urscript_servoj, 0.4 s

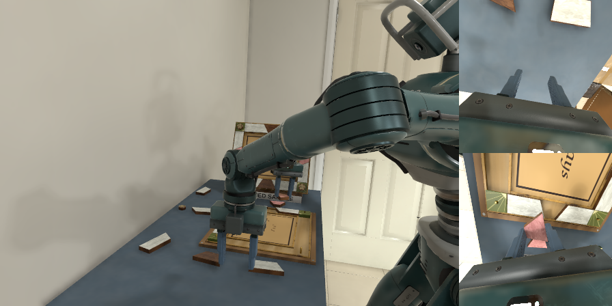R joints 84 66 -106 111 -102 67 -66, 416 -305 71, 7 4 -100, 91 40 8, 39. L joints 96 48 -118 99 -90 66 -40, 461 253 85, 0 0 -100, -100 0 0, 54. Torso joints 424. Base. Camera 326 866 430, 25 -95 -18, -97 -26 4
servoj([1.4675, 1.1529, -1.8451, 1.9302, -1.7760, 1.1638, -1.1583]) # right
rq_move(165) # right
servoj([1.6809, 0.8460, -2.0615, 1.7347, -1.5637, 1.1562, -0.7038]) # left
rq_move(130) # left
set_torso([0.424])
set_base([0.000, 0.000, 0.0000])

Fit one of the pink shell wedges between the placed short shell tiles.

servoj([1.4480, 1.0459, -1.8405, 1.7972, -1.6789, 1.1138, -1.8960]) # right
rq_move(186) # right
servoj([1.6712, 0.8422, -2.0647, 1.7295, -1.5698, 1.1467, -0.7025]) # left
set_torso([0.429])
